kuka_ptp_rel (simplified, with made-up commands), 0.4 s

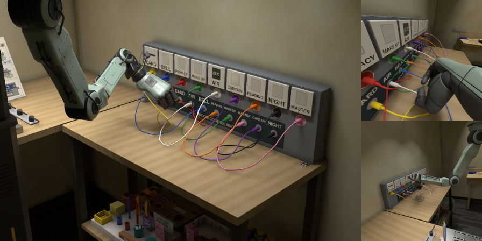R joints -32 24 82 -47 -97 119, 679 166 898, 51 2 -86, 5 -100 0, 3, tips 23 40 127, 24 71 129, 8 52 88, -13 48 79. Torso joints 666. Camera -502 -1263 1620, 60 70 -39, 76 -66 0

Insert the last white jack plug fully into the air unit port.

PTP_REL {A1 2.05, A2 5.92, A3 -12.42, A4 0.67, A5 5.94, A6 3.35}
GRIP(7.1)
SET_thumb({thumb_x 0.2, thumb_y 1.6, thumb_z -0.9})
SET_index({index_x 0.6, index_y 0.1, index_z -0.9})
